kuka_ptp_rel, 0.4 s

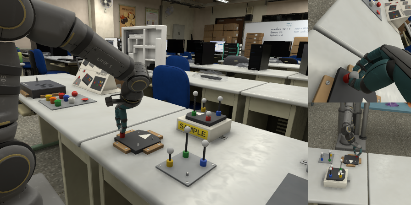R joints -17 3 -17 119 45 55 -97, 410 105 48, 0 -1 -100, 31 95 -1, 11, tips 12 27 104, 18 52 105, 3 49 105. Torso joints 327. Base. Camera 34 -434 326, 67 69 -28, 72 -69 2

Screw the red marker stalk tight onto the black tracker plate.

PTP_REL {A1 10.37, A2 -10.12, A3 20.44, A4 10.11, A5 -26.43, A6 -23.71, A7 62.86}
GRIP(0.0)
SET_thumb({thumb_x 1.1, thumb_y 0.8, thumb_z 0.7})
SET_index({index_x 0.1, index_y -1.2, index_z -0.4})
SET_middle({middle_x 0.8, middle_y -1.0, middle_z -0.1})
